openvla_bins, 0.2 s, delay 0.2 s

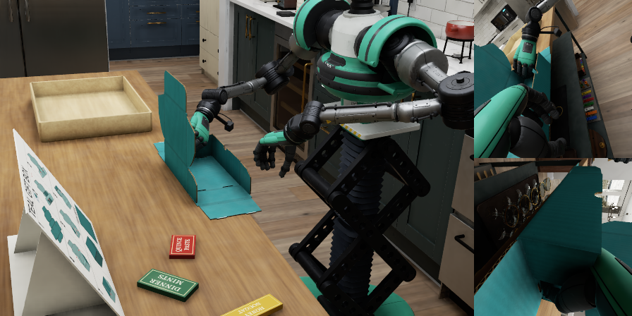R -168 -8 1770, -74 67 0, 35 38 -86, 0, tips 16 40 124, 21 52 126, 4 52 125, -13 51 121, -27 50 109. L 103 27 1565, -11 87 48, 60 44 -67, 30, tips 15 -25 124, 21 -69 125, 4 -69 125, -12 -70 121, -28 -72 109. Base. Camera 1552, 2 -92 -39

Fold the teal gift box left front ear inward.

128 128 128 128 128 128 0 128 128 128 128 128 128 128 128 128 128 128 128 128 128 128 123 143 132 131 131 130 79 128 128 128 128 128 128 128 128 128 128 128 128 128 128 128 128 128 128
